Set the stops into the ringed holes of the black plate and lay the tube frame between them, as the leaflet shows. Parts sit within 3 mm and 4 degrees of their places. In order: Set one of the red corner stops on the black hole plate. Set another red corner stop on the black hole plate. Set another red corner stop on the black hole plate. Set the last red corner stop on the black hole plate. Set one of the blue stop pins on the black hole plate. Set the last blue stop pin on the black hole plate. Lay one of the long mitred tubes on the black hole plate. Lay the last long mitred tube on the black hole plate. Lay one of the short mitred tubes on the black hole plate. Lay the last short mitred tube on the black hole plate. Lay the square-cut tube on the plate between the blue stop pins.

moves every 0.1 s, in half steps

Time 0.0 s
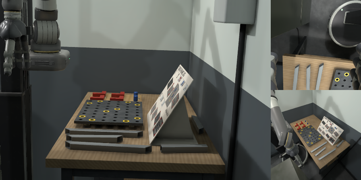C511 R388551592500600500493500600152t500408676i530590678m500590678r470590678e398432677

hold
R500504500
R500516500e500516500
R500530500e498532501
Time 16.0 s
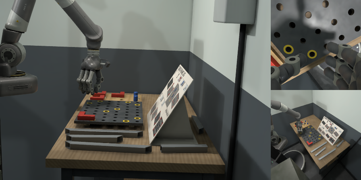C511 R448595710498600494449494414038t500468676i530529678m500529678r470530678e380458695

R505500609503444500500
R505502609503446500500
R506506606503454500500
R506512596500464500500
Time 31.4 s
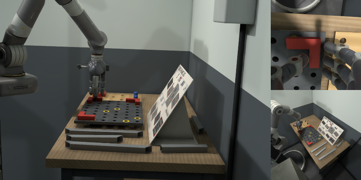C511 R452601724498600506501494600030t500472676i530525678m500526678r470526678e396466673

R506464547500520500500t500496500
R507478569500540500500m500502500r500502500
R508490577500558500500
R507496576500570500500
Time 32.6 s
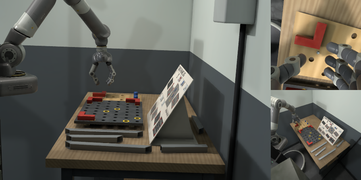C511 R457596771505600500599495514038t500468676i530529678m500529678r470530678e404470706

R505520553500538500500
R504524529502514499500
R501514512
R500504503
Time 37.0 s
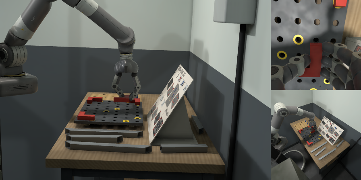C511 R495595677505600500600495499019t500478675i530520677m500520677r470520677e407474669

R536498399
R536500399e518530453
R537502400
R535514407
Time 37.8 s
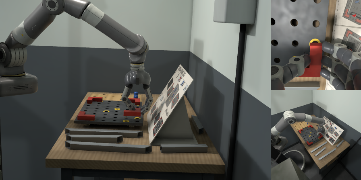C511 R507602643505600500600495499019t500478675i530520677m500520677r470520677e416488654

hold
R500498500
hold
hold
R497502500500500497500
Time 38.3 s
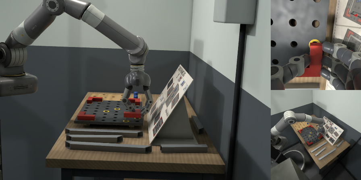C511 R507603643505600499600495499019t500478675i530520677m500520677r470520677e417488654

R496506501
R496510501
R498512501
R500512500i500485494r500487496
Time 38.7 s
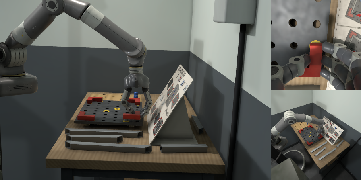C511 R507606643506600500600494499019t500478675i530520677m500520677r470520677e416488654

R500512500
R500510500
R500506500
hold
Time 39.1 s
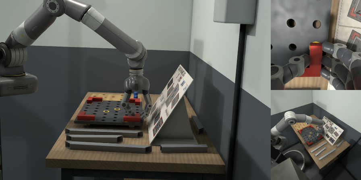C511 R507608643506600500600494499019t500478675i530519677m500520677r470520677e417489653

R498500501
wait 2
Rt500513496i500492498m500493498r500494498
R500498500t500499500i500499500m500499500r500499500
Rt500499500i500501500m500501500r500501500
R498494501t500498500i500503500m500503500r500503500
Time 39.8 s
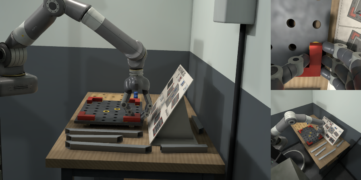C511 R507608643506600500600494499023t500475675i530521678m500522678r470522678e417489653

R498480501t500497500i500504500m500504500r500504500
R500462500t500501500i500499500m500499500r500499500
R500446500t500492500i500508500m500508500r500508500
R500434503i500509500m500508500r500508500
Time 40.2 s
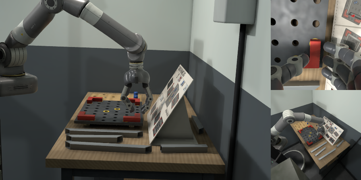C511 R507599644507600500600493499031t500472675i530526678m500526678r470527678e415486655

R499418513500496500500t500492500m500508500
R498408528500492500500m500504500r500504500e475470517
R500420552500490503500e482474523
R499442572500486503500m500501500
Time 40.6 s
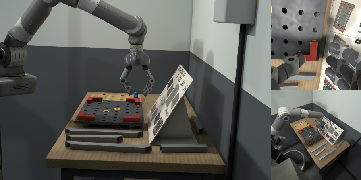C511 R507581652507600500600493506043t500466675i530532678m500532678r470532678e409479659

R501468592500484503500
R499490603501484504500t500499501
R499500606501484504500
R499502606500484503500
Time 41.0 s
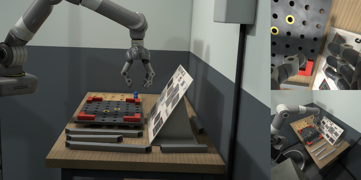C511 R506578674504600500598496518044t500465676i530532678m500532678r470532678e410477667

R499500606500484503500
R500498605501484502500
R500500605501484502500e515504528
R498500604500484503500e516508530
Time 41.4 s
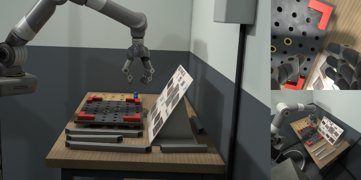C511 R506578698502600501595497530044t500465676i530532678m500532678r470532678e413477675

R499500606498484501500e519510533
R502500606500482500500e519512538
R499500603501484502500e522514541
R498500604500484503500e523516543
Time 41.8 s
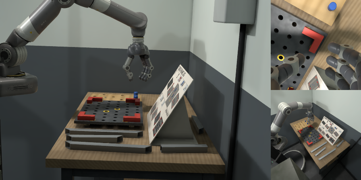C511 R506578721501600500591499542044t500465676i530532678m500532678r470532678e417479683

R499500606500484503500
R500500605500484500500
R498500602500488500500
R498498592500492500500
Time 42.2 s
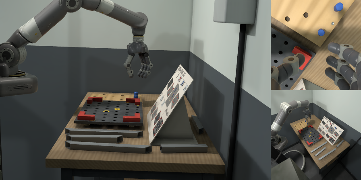C511 R506578744500600499586500551044t500465676i530532678m500532678r470532678e422484694

R499500569
R499500544500498500500
R499500520
hold
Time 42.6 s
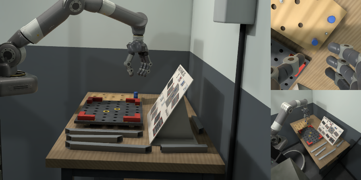C511 R505578752500600499585501552044t500465676i530532678m500532678r470532678e424487701

hold
hold
R500516500
R499536498
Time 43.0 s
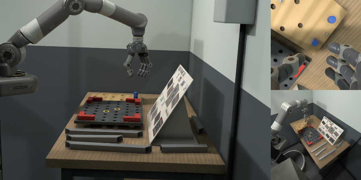C511 R505581752500600499585500553044t500465676i530532678m500532678r470532678e425487700

R499560496502500499500
R499574496e520522486
R498584497
R498588497
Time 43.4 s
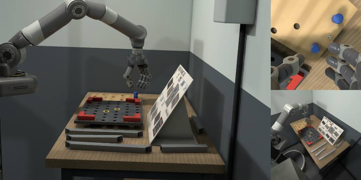C511 R505598751500600500585500552044t500465676i530532678m500532678r470532678e429492699

R496578498
R497562500t500505500i500496500m500496500r500496500
R500544500502500499500t500506500i500495500m500495500r500495500
R500528500t500509500i500492500m500491500r500492500
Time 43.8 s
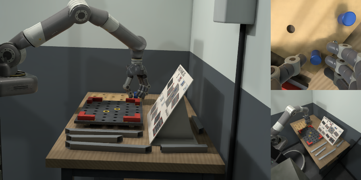C511 R505610751500600500585500552036t500469676i530528678m500529678r470529678e432497699

R499514498t500505500i500497500m500497500r500497500
Rt500508498i500496499m500496499r500496499
R500502500t500504500i500497500m500497500r500497500
Rt500505500i500496500m500496500r500496500
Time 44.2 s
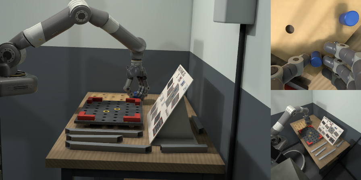C511 R505612751500600501585499552024t500476676i530524678m500524678r470524678e433498699

Ri500496501m500496501r500496501
R500500500t500503500i500496500m500496500r500496500
Rt500505498i500498499m500498499r500498499
Rt500515494i500494497m500493497r500494497
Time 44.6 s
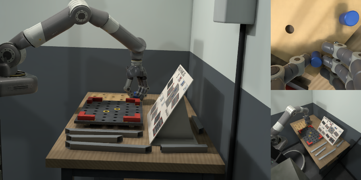C511 R505612751500600501585499552021t500478676i530520677m500522678r470520677e433498699

R500498500t500520491i500492497m500490496r500492497
R500482500t500516493i500494498m500488496r500494498
R499462498t500513495i500496499m500484495r500496499
R496440491t500509497m500482494
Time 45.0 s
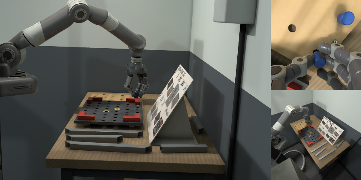C511 R505606751501600501585499552018t500485673i530513675m500526679r470513675e432496699

R493428480500504500500t500508497
R484436453501518502500t500507498i500500501m500485496r500500501
R475454427501530502500t500505499i500501501m500487497r500501501e462452456
R467474408498538501500t500504499i500502501r500502501e458452451
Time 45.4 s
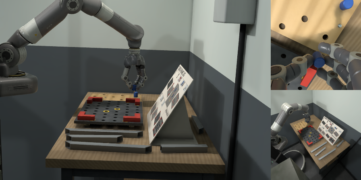C511 R501594738501600501592499538019t500483674i530513676m500525679r470513676e424486692

R465490402498542501500t500504499
R464500400500544500500t500503500i500503501m500489497r500503501
R465500398500544500500t500501500i500503501m500490497r500503501
R465498398500542503500t500501500i500503501m500492497r500503501
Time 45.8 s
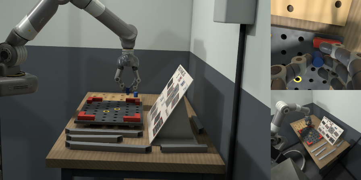C511 R493593716501600501600499505020t500481676i530516677m500524679r470516677e414476683

R464500400500542503500t500501500i500503501m500493498r500503501
R464502400498544501500
R464504400498542501500t500501500i500502501m500495499r500502501
R468518413500534500500
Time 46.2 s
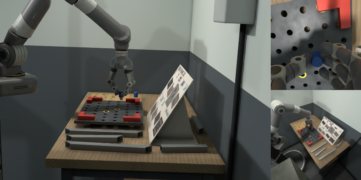C511 R485594694501600500596499473020t500479677i530518678m500523679r470519678e405470678

R474534428498524501500e492500474
R485538457498514501500i500501500m500496499r500501500
R496536483
R500520497
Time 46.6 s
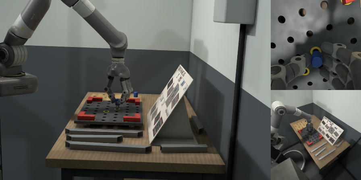C511 R482602686501600500594499465021t500479677i530519678m500523679r470519678e405471674

Rt500501499
hold
hold
R498506501t500503499m500495499
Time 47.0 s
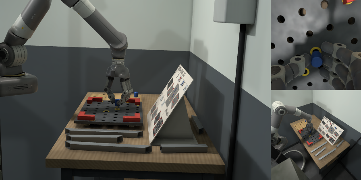C511 R482602686501600499594499465021t500479676i530519678m500523679r470520678e405471674

R496510501502500499500t500505499i500499500r500499500
R497512500t500506498m500494498
R498512501t500505498
R500512500t500503499m500495498
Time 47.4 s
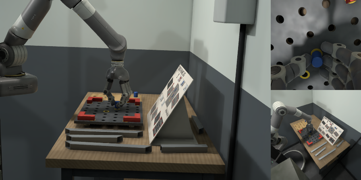C511 R482605686501600500594499465020t500480676i530518678m500523679r470519678e406472674

R500512500t500502499
R500510500
R500508500i500501500m500495499r500501500
hold
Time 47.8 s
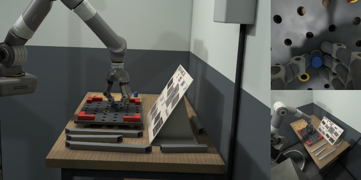C511 R482607686501600500594499465020t500479676i530519678m500523679r470519678e407473673

Rt500504499i500499500m500494499r500499500
Rt500505499m500494498
Rm500493498
Rt500504499m500495499
R500500500t500501500m500498500
Rt500499500i500502500m500501500r500502500
R500498500t500497500i500503500m500502500r500503500
R500494500t500496500i500505500m500503500r500505500
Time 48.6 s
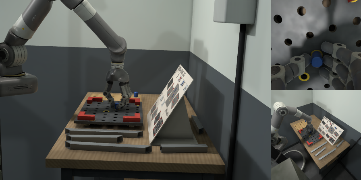C511 R482607686501600500594499465024t500478676i530520678m500524679r470520678e407473673

R500480500t500495500i500505500m500504500r500505500
R500466503m500502499
R501454509t500489499i500510500m500508499r500510500
R504450517t500491499m500506499
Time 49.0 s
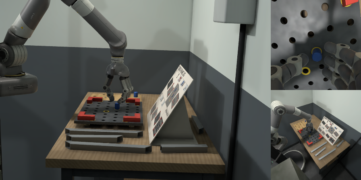C511 R482599688502600500594499465036t500470676i530527678m500530678r470528678e404470675

R512458545500498500500
R521472575t500497500i500503500
R527486594
R526496599500498500500
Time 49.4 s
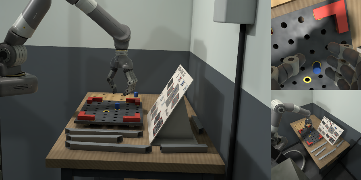C511 R486593704501600500594499466044t500466676i530532678m500533678r470532678e405470681

R526500599500496500500e536522531
R527500601500496500500e538524530
R528500603500496500500
R527500601500496500500
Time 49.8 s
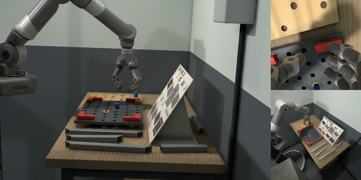C511 R493593727501600500595499469044t500466676i530532678m500533678r470532678e413475689

R527500601
R527500601500498500500
R527500601500496500500
R525500602502496499500
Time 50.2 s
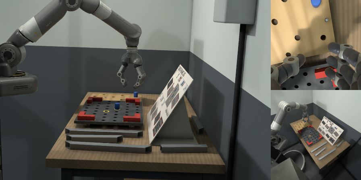C511 R498593749500600499596500471044t500466676i530532678m500533678r470532678e421483700

R527500601502496499500
R526502599
R525510595500498500500
R523518584e528560551
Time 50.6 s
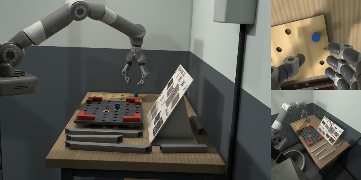C511 R504595771499600499596500473044t500466676i530532678m500533678r470532678e427494714

R515526556502498499500
R508528526
R503516508
hold
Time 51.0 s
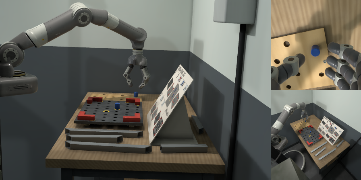C511 R505599777500600500596500473044t500466676i530532678m500533678r470532678e431502719

hold
hold
hold
hold
R500514500
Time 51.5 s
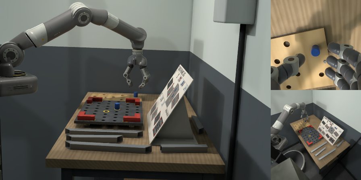C511 R505599776500600500596500473044t500466676i530532678m500533678r470532678e431501719

R499530498
R497544500
R497546500t500504500i500496500m500496500r500496500
R497538500t500505500m500495500
